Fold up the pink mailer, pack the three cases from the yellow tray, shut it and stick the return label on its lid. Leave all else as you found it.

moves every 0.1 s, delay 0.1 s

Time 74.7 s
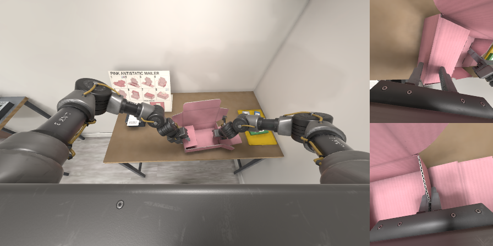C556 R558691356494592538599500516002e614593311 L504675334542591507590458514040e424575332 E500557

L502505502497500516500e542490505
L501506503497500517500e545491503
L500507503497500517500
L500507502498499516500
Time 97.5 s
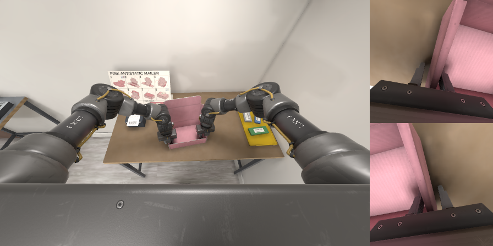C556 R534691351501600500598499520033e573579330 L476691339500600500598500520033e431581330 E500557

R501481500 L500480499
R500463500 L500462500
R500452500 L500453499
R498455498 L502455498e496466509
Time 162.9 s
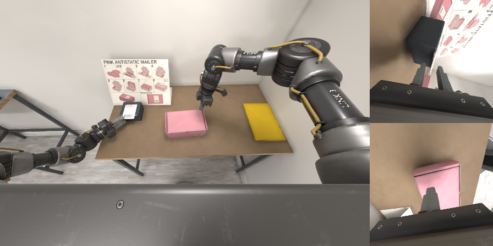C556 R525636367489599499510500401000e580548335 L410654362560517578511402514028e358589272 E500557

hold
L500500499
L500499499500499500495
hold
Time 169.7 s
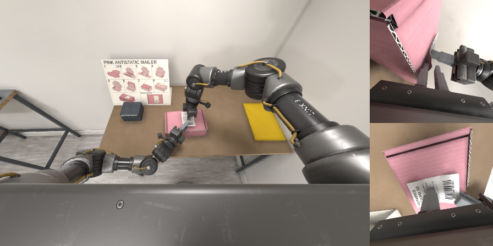C556 R508654362490599499510500401000e563560336 L505649349555517582509402515015e406624288 E500557

L493497491
L487496483500500500509
L483492477
R501504500500500500522 L482486475500500500509
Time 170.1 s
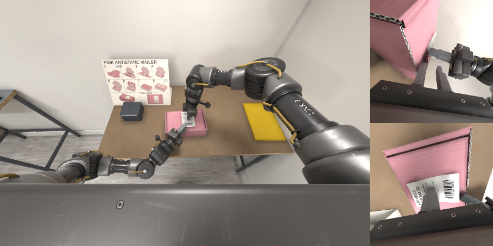C556 R508654363490599499510500401000e563560336 L502647344555517582509402515024e404624285 E500557

R501498498 L481481473
R501492496500500500540 L482480474e482498485
R501490496500500500540 L488487483
R501493497500500500540 L496494493
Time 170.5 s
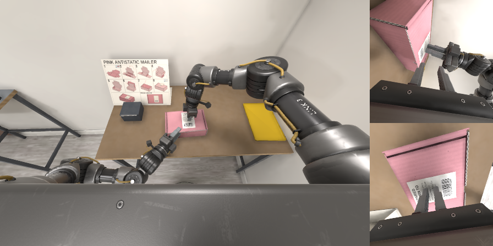C556 R508652361490599499510500401022e564560335 L494640333555518582509402515033e396624278 E500557

R500497497500500500539 L500499499
R500500498
R500505499
R500510499
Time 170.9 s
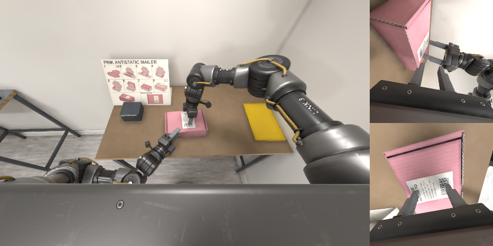C556 R508651360490599499510500401068e565559336 L494639332555517582509402515033e395624277 E500557

R500511500
R500509500
R501507500
hold
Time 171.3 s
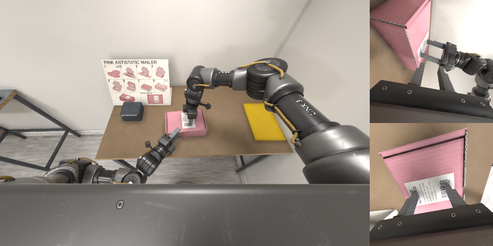C556 R508654361490599500510501401068e565561336 L494639332555517582509401515033e395624278 E500557

hold
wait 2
L500501502
L501501503
hold
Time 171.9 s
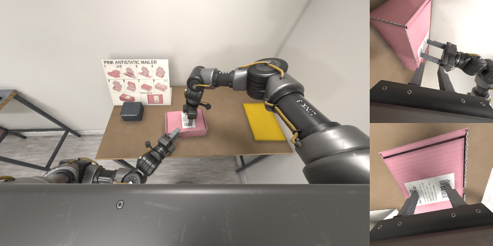C556 R508654361490599501510502401068e565561336 L494639332555517582509402515033e395624278 E500557

hold
hold
R501487500
R503468500
R511455501e515468504
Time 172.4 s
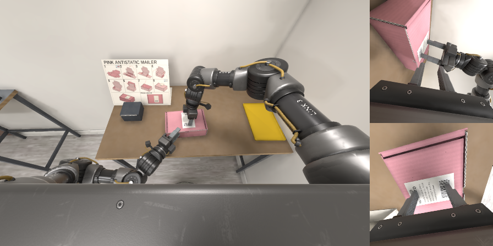C556 R508652361490600500510501401068e565560336 L494639332555517582509402515033e395624278 E500557

R522456501e525468501
R534463502e533468500
R543471504e537469496
R547476505e540473494
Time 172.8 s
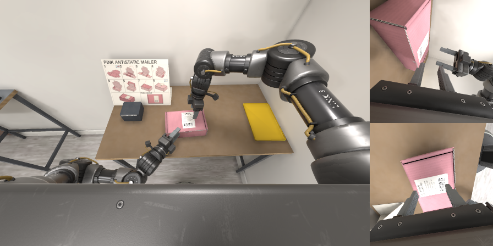C556 R516635361490599500510501401068e575547336 L494639333555517582509402515033e395624278 E500557

R544478505e539479492
R529485503
hold
hold
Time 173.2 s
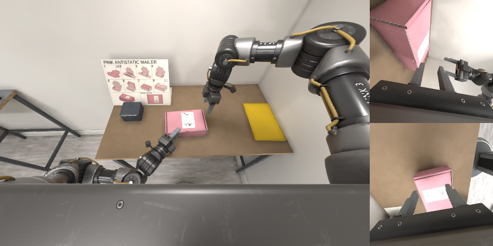C556 R532627363490599500510501401068e589539333 L494639332555517582509402515033e395624277 E500557

hold
hold
hold
R501500499
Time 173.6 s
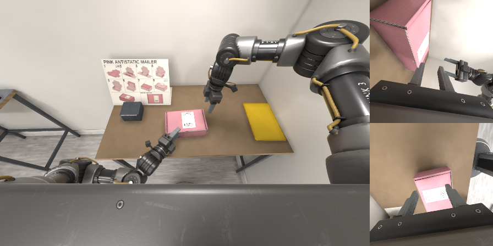C556 R533626363490599499510500401068e590538333 L494639332555517582509402515033e395624277 E500557

R501500499
hold
hold
hold
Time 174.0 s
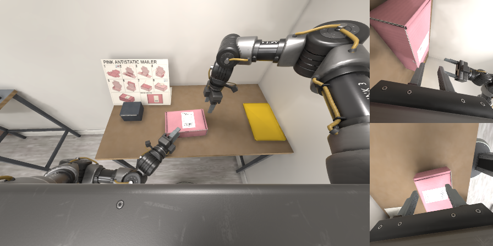C556 R533626363490599499510500401068e590538333 L494639332555517582509402515033e395624278 E500557

L485485498500500500516
L471471497500500500533
R500500500 L462463496
L465465496e466475498
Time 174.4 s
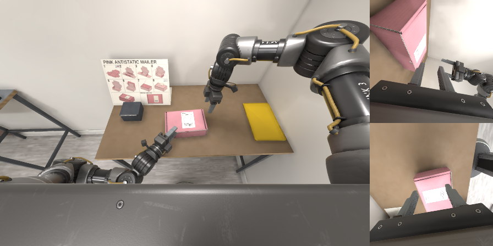C556 R533626363490599499510500401068e589538333 L489633332555518582509402515037e389620277 E500557

L478477498e479482500
L492491500
hold
L501500500
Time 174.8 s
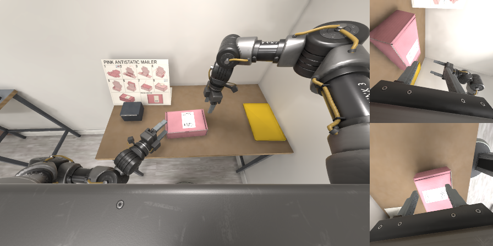C556 R533626363490599499510500401068e590538333 L479624331555518582509402515066e380614276 E500557

hold
hold
hold
hold
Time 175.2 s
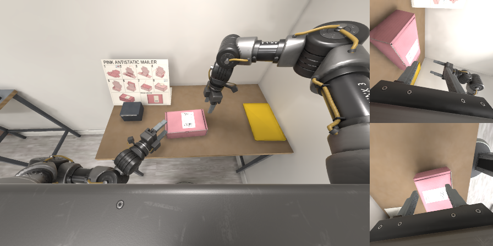C556 R533627363490599499510500401068e590538333 L479624331555517582509402515066e380614276 E500557

hold
hold
hold
L500500499
hold
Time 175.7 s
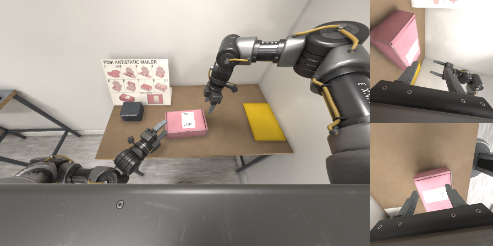C556 R533627363490599499510500401068e590538333 L479624331555517582509402515066e380614276 E500557

hold
hold
hold
hold
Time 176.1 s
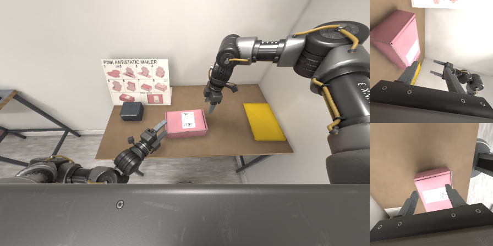C556 R533627363490599499510500401068e590538333 L479624331555517582509402515066e380614276 E500557

hold
hold
hold
